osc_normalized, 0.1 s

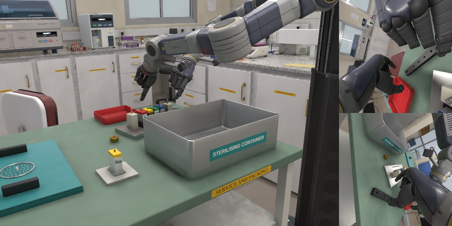R 462 -30 75, 38 6 -92, 14 98 13, 37, tips 16 11 124, 16 83 125, 7 43 74, -10 40 66, -22 39 59. L 598 -21 82, 41 -4 -91, -3 100 -6, 38, tips 16 -11 125, 15 -83 126, 6 -44 74, -10 -40 66, -22 -40 59. Base. Camera 464 1079 347, 3 -95 -30, -100 -2 -3

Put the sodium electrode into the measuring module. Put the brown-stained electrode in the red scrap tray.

[0.035, 0.048, 0.033, 0.070, 0.028, -0.146, 0.21, 0.000, 0.000, 0.000, 0.000, 0.000, 0.000, 0.000, 0.000, 0.000, 0.000, 0.000, 0.000, 0.000, 0.000, 0.000, 0.008, 0.158, 0.023, 0.001, -0.001, 0.046, 0.21, 0.000, 0.000, 0.000, 0.000, 0.000, 0.000, 0.000, 0.000, 0.000, 0.000, 0.000, 0.000, 0.000, 0.000, 0.000, 0.000, 0.000, 0.000]
